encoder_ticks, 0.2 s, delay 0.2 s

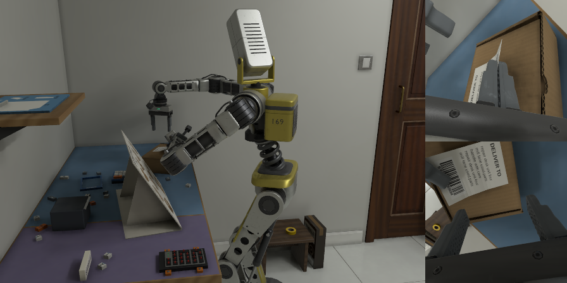R joints 92 29 -92 69 92 -90 -52, 554 -183 174, 0 0 -100, 100 2 0, 74. L joints 51 18 -79 96 18 -27 -21, 476 -143 111, 50 -79 -35, -60 -2 -80, 0. Torso joints 416. Base. Camera -284 1561 685, 30 -91 -29, -95 -31 -1
3099,2380,1005,2829,3095,1019,1457,74,2631,2251,1148,3138,2258,1743,1806,0,416,0,0,2048

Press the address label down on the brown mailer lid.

3058,2362,1000,2883,3069,1060,1523,47,2618,2246,1139,3117,2266,1757,1808,0,416,0,0,2048
